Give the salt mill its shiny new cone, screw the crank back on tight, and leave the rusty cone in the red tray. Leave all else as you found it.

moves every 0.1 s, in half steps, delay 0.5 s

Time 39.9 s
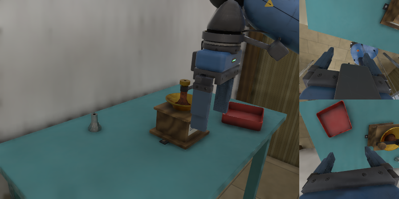C521 R565543465500600500441500419094e639499439 L532549353500600500559500581094e606516338

hold
B501503498
B503510494
B506521488
B509532483
B511541478
B514549473
R494500496 B516555469
B517559467
B518561465
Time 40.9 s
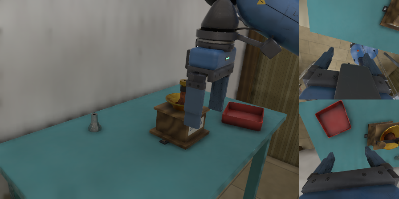C521 R563543464500600500438500421094e635499435 L526549354499600499562501579094e599516335

B519562464
B519562464
B518561465
B517558467
B515552471
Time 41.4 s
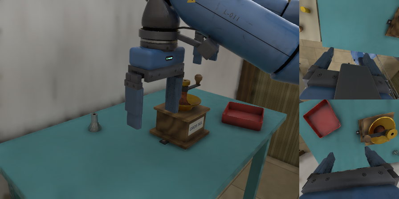C521 R548543457500600500430500429094e618499421 L499549352500600500571500571094e570516326

B513545475
B511536479
B508527484
B505517490
B502508495
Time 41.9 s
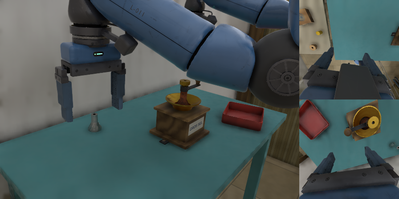C521 R533543454500600500421500439094e598499409 L471550356500600500579500561094e539516321

hold
hold
hold
hold
hold
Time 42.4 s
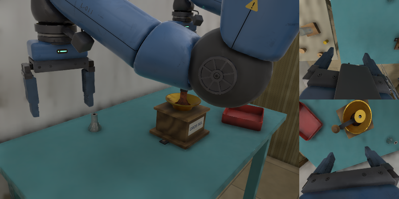C521 R527543453500600500418500443094e589499405 L460550359500600500582500557094e525516320

R500500500500496500460 L481500522500504500460
R507500503500490500460 L474498547500510500460
R517500508500480500460 L498496567500518500460
R524500510500474500500 L529494577500524500461
R530500511500468500460 L552492586500530500500
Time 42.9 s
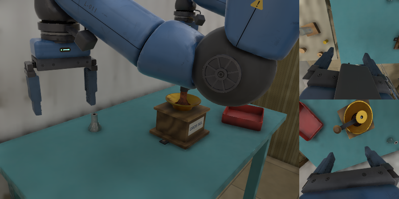C521 R528543453500600500418500443094e590499405 L461549359500600500582500557094e526516320

R531498510500464500471 L560492587500532500500
R530498511500464500500 L555496569502526499500
R527500511500464500500 L542496551502520499500
R528500510500464500500 L537498543502518499500
R528500510500464500500 L538498542502518499500
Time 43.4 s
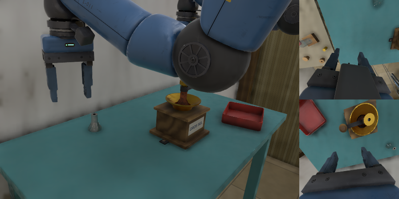C521 R532543455500600500431500428058e592500405 L463549377500600499591500541054e522513328

R530498511500464500500 L542498539500516500500
R530500511500464500500 L543496538500516500500
R530500511500464500500 L544496536500518500500
R530500511502464499500 L548498538502518499500
R530498511502464499500 L565498545502524499500
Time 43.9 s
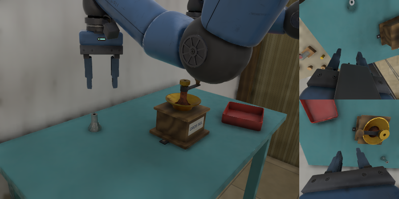C521 R540543458500600500460500408044e597503405 L476548392500600500598500521050e524512334

R528500510499464498500 L582496553500530500500
R530500511500464500500 L591496552500534500500
R531500513500462500500 L592496546502536499500
R530498511500462500500 L590496540502534499500
R530498511500464500500 L588498537500534500500
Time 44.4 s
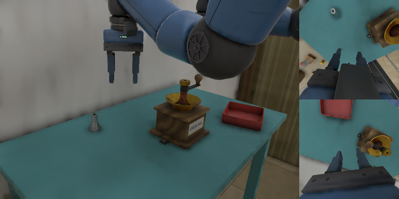C521 R548543462500600500493500400044e601505405 L489547403500600500600500502050e528512338

R528500510500464500500 L582498538500534500500
R528500510500464500500 L574498541502532499500
R530500511500464500500 L559498540502526499500
R528500512500464500500 L542498537500520500500
R528498512502464499500 L525500526500512500500
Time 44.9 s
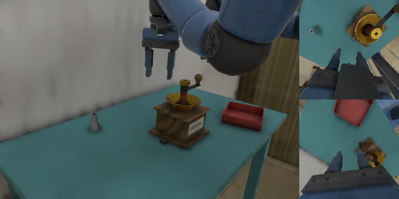C521 R556543465500600500528500404044e605506405 L514547416500600500595500470050e536511343

R527498511502466499500 L516500516502508499500
R522500507500472500500 L510500508
R518500505500478500500 L505498504500502500500
R512498504500486500500
R507498503500492500500
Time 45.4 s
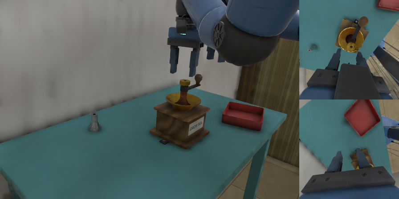C521 R564543468500600500559500419044e609507406 L528546426500600500587500450050e540509350

R504500502500494500500
L500500500
hold
hold
hold
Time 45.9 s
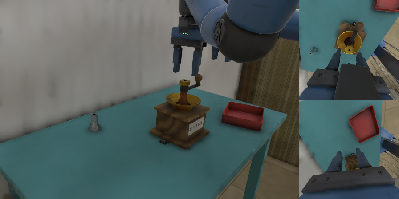C521 R568543469500600500573500432044e611508406 L530546427500600500585500448050e540508351

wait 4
R502498499
hold
hold
hold
R500500500 L503508501500504500500
L503518501500508500500
L500526500500510500500
L499532498500512500500
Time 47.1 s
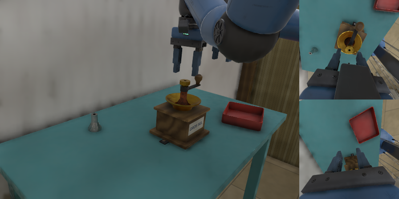C521 R569543470500600500574500433044e611508406 L530546427500600500585500448050e540508351

L499528498500512500500
L500520500500508500500
L500512500500504500500
L502506499502510499500
L502502499502542499500
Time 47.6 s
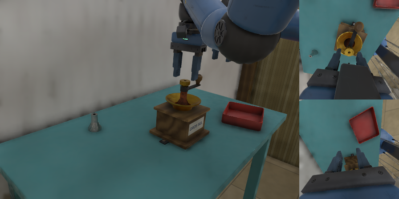C521 R569543470500600500574500433044e611508406 L530552427500600500581500442050e541509350

L500500500500578500500
L500498500500594500500
L500498500500596500500
L500500500501596502500
L500500500501598502500
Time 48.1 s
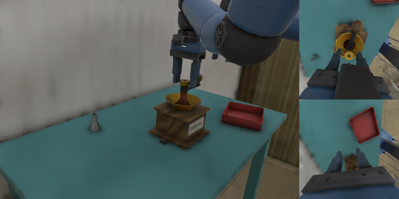C521 R569543470500600500574500433044e611508406 L530555427500600500570500428050e541509349

L501500497500598500500
L499498498500596500500
L500500500500596500500
L500500500500594500460
L500500500500578500460
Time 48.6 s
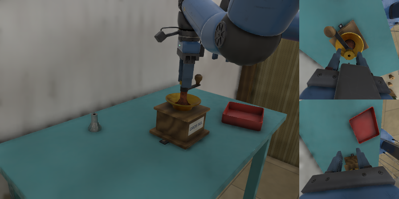C521 R569543470500600500574500433044e611508406 L530555427500600500486500401050e541509349

L500498500500556500460
L500498500500530500500
hold
L502500499502500499461
L499500498
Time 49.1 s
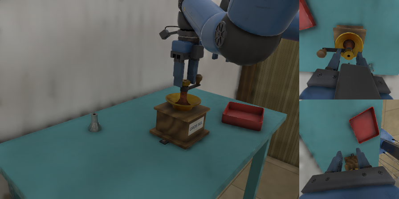C521 R569543470500600500574500433044e611508406 L530555427500600500416500445050e541509349

hold
L499500498500500500500
hold
hold
L499500498500454500500
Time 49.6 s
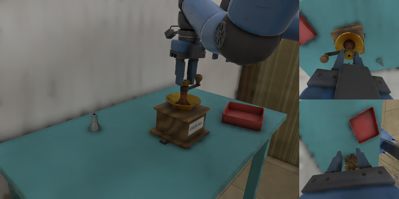C521 R569543470500600500574500433044e611508406 L530555427500600500410500457030e541509349

L499500498500406500500
L499500498500390500500
L499500498499390498500
L499500498499390498500
L500500500499390498500
L500500500500388500500
L500500500499388498500
L500500500499390498500
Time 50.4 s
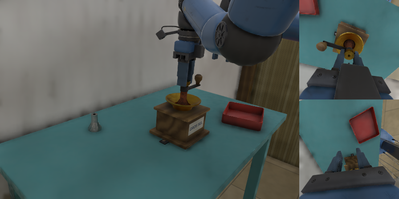C521 R569543470500600500574500433044e611508406 L530555427500600500464500407030e541509349

L500500500499390498500
L500500500499388498500
L498500501499388498500
L498500501499390498500
L498500501499390498500
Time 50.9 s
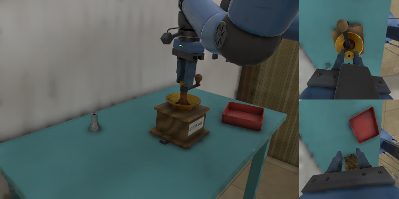C521 R569543470500600500574500433044e611508406 L530555427500600501563500422030e541509349

L498500501499390498500
L498500501499388498500
L498500501499388498500
L497500502501390497500
L497500502501390497500
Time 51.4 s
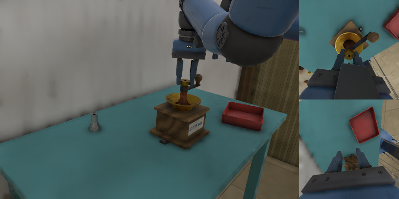C521 R569543470500600500574500433044e611508406 L530555427499600501599500516030e541509349

L497500502502388499500
L496500501500388500500
L496500501500390500500
L496500501500388500500
L497500499500388500500
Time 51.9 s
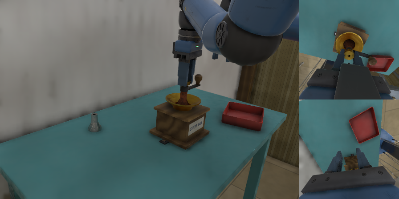C521 R569543470500600500574500433044e611508406 L531555427500600500536500593030e541509349

L497500499500390500500
L497500499500394500500
L496500498500412500500
L496500498500436500500
L496500498500466500500
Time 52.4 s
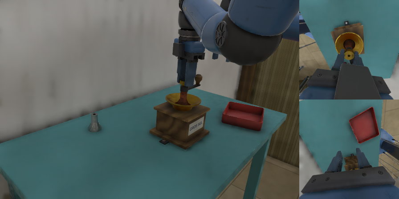C521 R569543470500600500574500433044e611508406 L530555427500600500437500578030e541509349

hold
L499500498500498500500
hold
hold
hold
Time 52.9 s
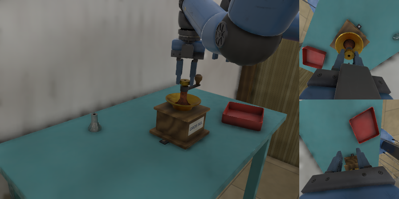C521 R569543470500600500574500433044e611508406 L530555427500600500402500519030e541509349

L498500497500502500511
hold
hold
L499498498500500500500
L500498500500508500500
L501498502500546500500
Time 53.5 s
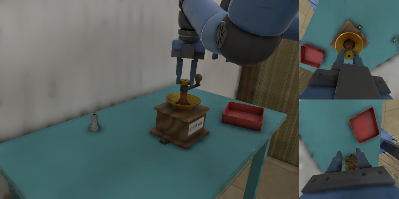C521 R569543470500600500574500433044e611508406 L530555427500600500402500518030e541509349

L501500502500588500500
L500500500500606500500
L500500500500610500500
L500500500500612500500
L500500500500610500500
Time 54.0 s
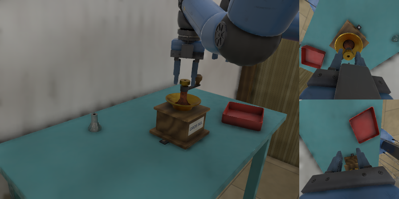C521 R569543470500600500574500433044e611508406 L530555427500600500405500532041e541509349

L502498499500610500500
L502498499500612500500
L500500500502612499500
L499500498502610499500
L499500498500610500500
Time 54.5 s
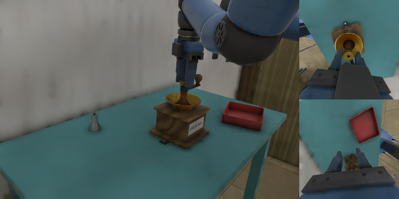C521 R569543470500600500574500433044e611508406 L530555427500600500479500598041e541509349

L500500500500610500500
L500498500501612502500
L500498500501612502500
L502500499500610500500
L502500499500610500500
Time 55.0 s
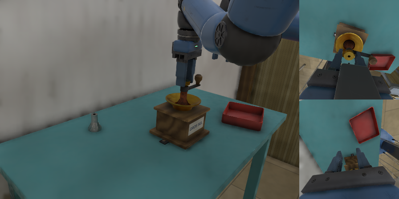C521 R569543470500600500574500433044e611508406 L530555427501600500574500567041e541509349

L500500500500610500500
L500500500500612500500
L500498500500612500500
L500500500501610502500
L500500500503610501500
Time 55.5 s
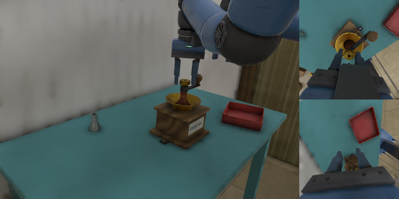C521 R569543470500600500574500433044e611508406 L530555427500600500595500469041e541509349

L502500499500610500500
L500498500500610500500
L500498500500612500500
L499500498500612500500
L500500500500606500486
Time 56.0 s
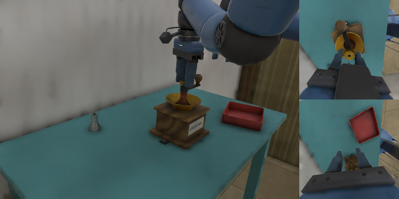C521 R569543470500600500574500433044e611508406 L530555427500600500521500402041e541509349

L500500500500588500500
L500498500502564499500
L502500499502534499500
hold
L499500498
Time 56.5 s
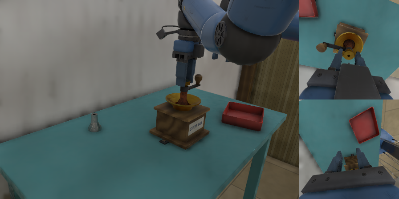C521 R569543470500600500574500433044e611508406 L530555427500600500427500432041e541509349

hold
hold
hold
L499500498498452501500
L499500498498406501500
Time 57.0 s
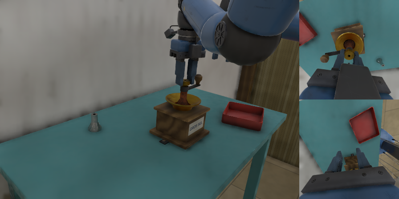C521 R569543470500600500574500433044e611508406 L530555427501600500410501457030e541509349

L499500498500392500500
L499500498500390500500
L499500498498388501500
L500500500498390501500
L500500500500390500500
L500498500500390500500
L500498500499388498500
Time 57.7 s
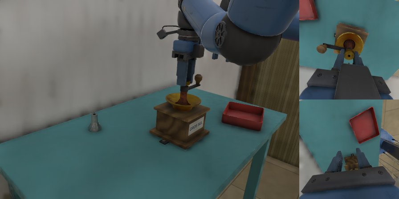C521 R569543470500600500574500433044e611508406 L530555427501600500455501411030e541509349

L500498500499388498500
L498498501500390500500
L498498501500390500500
L498498501499388498500
L498498501499388498500
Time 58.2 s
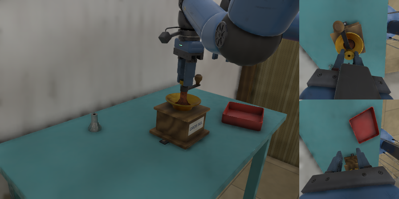C521 R569543470500600500574500433044e611508406 L530555427500600500554500416030e541509349

L498498501500388500500
L498498501500390500500
L498498501500390500500
L498498501500388500500
L498498501499388498500
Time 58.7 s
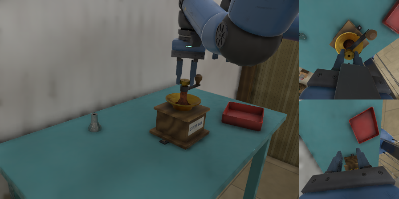C521 R569543470500600500574500433044e611508406 L530555427500600500600500505030e541509349

L496498501499390498500
L496498501500390500500
L497498499498388501500
L497498499498388501500
L497498499498390501500
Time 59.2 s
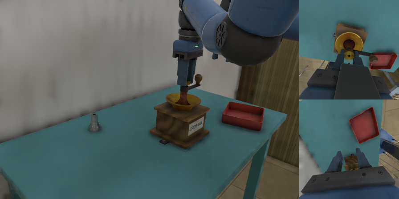C521 R569543470500600500574500433044e611508406 L530555427500600500545500589030e541509349

L497498499498390501500
L497498499498392501500
L497498499500412500500
L497498499500436500500
L497498499500466500500
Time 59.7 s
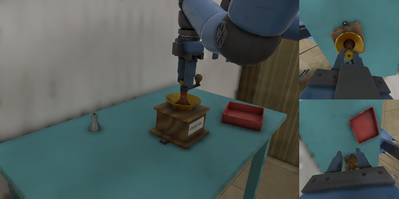C521 R569543470500600500574500433044e611508406 L530554427501600500445500584030e541509349

hold
hold
L499498498500500500511
hold
hold
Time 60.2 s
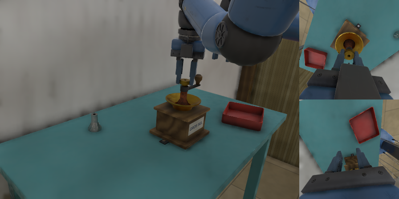C521 R569543470500600500574500433044e611508406 L530554427500600501402500520030e541509349

hold
hold
hold
L500500500500508500500
L500500500500546500500
L500500500500588500500
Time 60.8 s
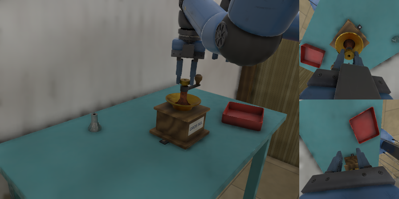C521 R569543470500600500574500433044e611508406 L530554427500600501402500518041e541509349

L500500500500608500500
L500500500500610500500
L500498500500610500500
L500498500500612500500
L502500499500612500500
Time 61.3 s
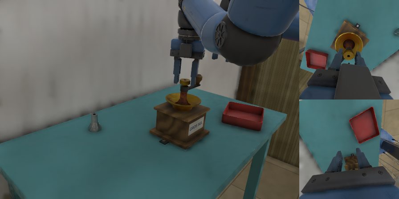C521 R569543470500600500574500433044e611508406 L530554427500600500413500550041e541509349

L501500497501610502500
L499500498501610502500
L500500500500610500500
L500498500500610500500
L500498500500612500500
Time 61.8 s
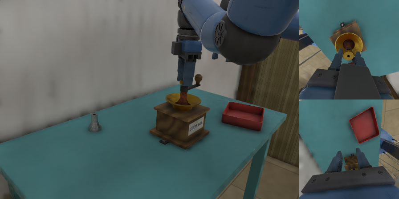C521 R569543470500600500574500433044e611508406 L530554427501600500500500600041e541509349

L500500500500612500500
L500500500500610500500
L500500500500610500500
L502500499500610500500
L502500499500610500500
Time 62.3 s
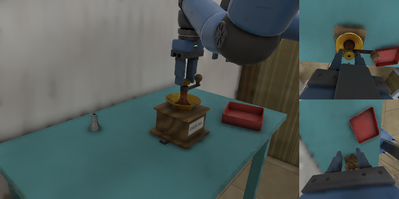C521 R569543470500600500574500433044e611508406 L530554427500600500587500550041e541509349

L500498500500612500500
L500498500500612500500
L499500498502610499500
L499500498502610499500
L500500500501610502500
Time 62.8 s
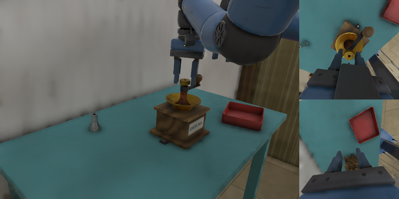C521 R569543470500600500574500433044e611508406 L530554427500600500587500450041e541509349

L502498499501612502500
L502500499500612500500
L500500500500610500500
L500498500502606499486
L500498500502588499500
